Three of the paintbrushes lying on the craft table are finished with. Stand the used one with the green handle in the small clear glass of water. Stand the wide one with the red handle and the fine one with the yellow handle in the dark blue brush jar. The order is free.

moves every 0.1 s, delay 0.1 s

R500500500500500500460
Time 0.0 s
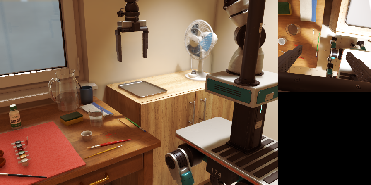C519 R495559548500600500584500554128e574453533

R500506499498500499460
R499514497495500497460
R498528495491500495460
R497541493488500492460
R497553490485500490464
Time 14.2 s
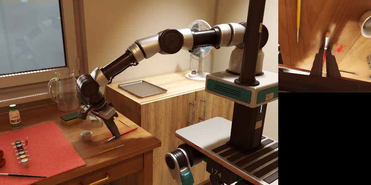C519 R478633497533590529434500575009e531533502

R499493501
R498485503
R495473509499500502500
R492465516498501505500
R486458527497502510500
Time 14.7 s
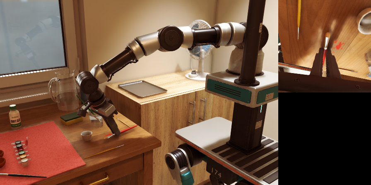C519 R478629498532590529434500575009e531529503

R481456537495503515500
R476456546493503519500
R474457551491504523500
R472459555489506526500
R470459557489507528500
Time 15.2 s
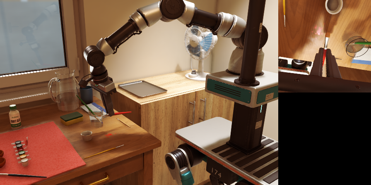C519 R469612513513597521438492578009e534499517

R469461560488509529500
R468462561488511529500
R468463562488514530500
R467464563489516530500
R466465564490518531500
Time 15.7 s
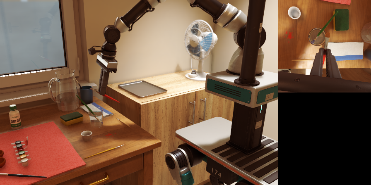C519 R456596538474596505455483588009e547477538

R465467567492520531500
R465469568493522531500
R464471569495524531500
R463476569497526531500
R463480568499527530500
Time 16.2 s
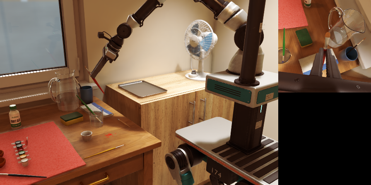C519 R442582565437577507490483598009e555473550

R465484563501526529500
R469488556503523526500
R476494543504519521500
R483499529503514516500
R490501515
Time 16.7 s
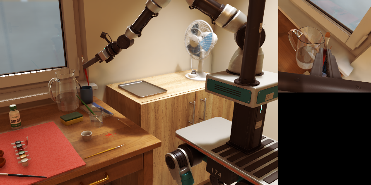C519 R428576590419548533530488594009e545482543

R495501506502504505500
hold
hold
hold
hold
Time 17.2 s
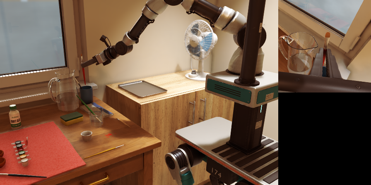C519 R425576594417540540538488592009e541487539

R499509500
R499520500
R500533500
R500541500
R500546500
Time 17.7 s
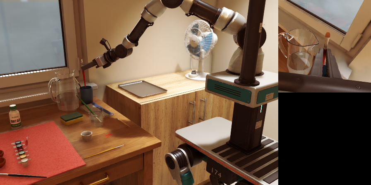C519 R425582594418540540538488592009e539490539

R500547500
R500541499
R501534499
R500523499
R500516500
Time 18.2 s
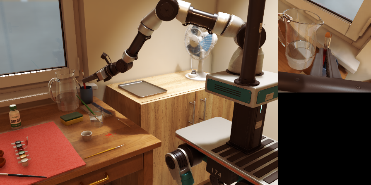C519 R425599594417540540538488592009e534503541

R500509500
hold
hold
R501502500499500499500
hold
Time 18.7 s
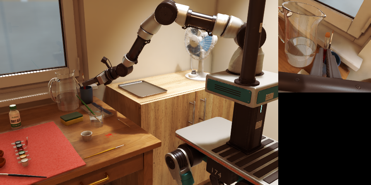C519 R425603594417540540538488592009e533506542

hold
hold
R500502500500500500515
hold
hold
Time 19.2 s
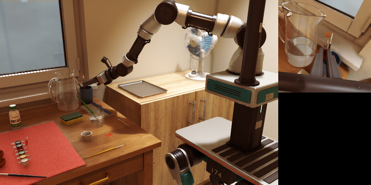C519 R425604594418540540538488592017e534506542

hold
R502497498
R507494494
R513491485500499499500
R519489473500498499500
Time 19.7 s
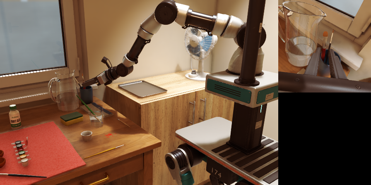C519 R426603593417540540538488592024e534505542

R523490457499495497500
R526491443499492495500
R528494433499488492504
R529498426499486491500
R529501424498484490500
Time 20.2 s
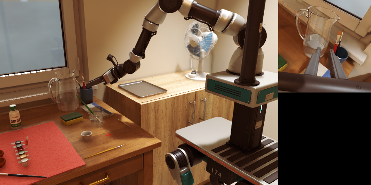C519 R436599576417545532530488595024e538492535

R529504423498482489500
R529506423498481488500
R531508423498481488500
R531510423499481488500
R532512423499481488500
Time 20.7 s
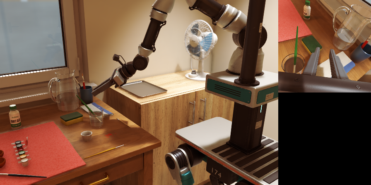C519 R448600544419558511504487599028e544480529

R532514424499481488500
R532515425498482488500
R532517426499482487500
R531519426499483488500
R531521426499483488500
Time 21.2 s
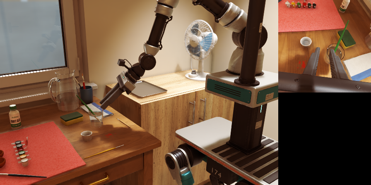C519 R462606512430571490476490597028e547476524

R531524427499484488500
R528525432499485489500
R524525437499486490500
R518524449499488492500
R512521462499491494500
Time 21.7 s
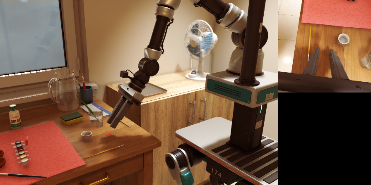C519 R474616483447581475454496589028e545479516

R507516476500494496500
R504510488
R502504495500499499500
hold
R500500500
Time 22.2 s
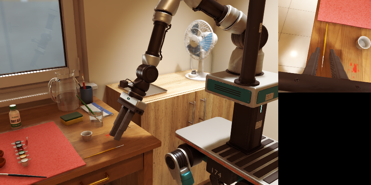C519 R477622473454584471446499584028e542483514

hold
R499501500
R498507499
R496514498
R495521497
R494523497500499500500
